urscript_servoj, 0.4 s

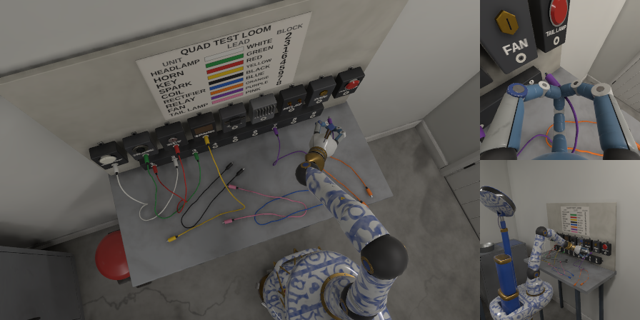R joints 0 16 7 115 -93 49 -121, 604 -131 185, 60 -68 -42, -79 -46 -40, 0, tips 0 -6 131, 7 3 134, -8 3 134. Torso joints 477. Base. Camera 256 315 1225, 30 -10 -95, -31 -95 0
servoj([0.0074, 0.2712, 0.1250, 2.0067, -1.6246, 0.8614, -2.1143])
rq_move(255)
set_thumb([0.000, -0.006, 0.131])
set_index([0.007, 0.003, 0.134])
set_middle([-0.008, 0.003, 0.134])
set_torso([0.477])
set_base([0.000, 0.000, 0.0000])

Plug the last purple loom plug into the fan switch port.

servoj([0.0287, 0.3498, 0.1061, 1.9076, -1.7307, 0.7655, -2.1044])
rq_move(227)
set_thumb([0.000, 0.008, 0.119])
set_index([-0.017, -0.009, 0.108])
set_middle([0.016, -0.010, 0.108])
